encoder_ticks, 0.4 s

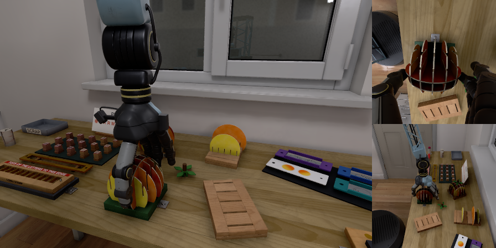R joints 31 43 3 125 -16 13 11, 501 -244 69, -2 -1 -100, 92 -40 -1, 120, tips 0 -74 176, 30 95 176, 0 69 178, -30 95 177. Torso joints 596. Camera 87 -297 344, 93 -10 -34, -11 -99 0
2401,2542,2083,3473,1866,2191,2168,120,0,-74,176,30,95,176,0,69,178,-30,95,177,596

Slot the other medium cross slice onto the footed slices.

2445,2465,2133,3477,1840,2268,2164,138,0,-82,176,30,118,162,0,78,178,-30,120,161,596
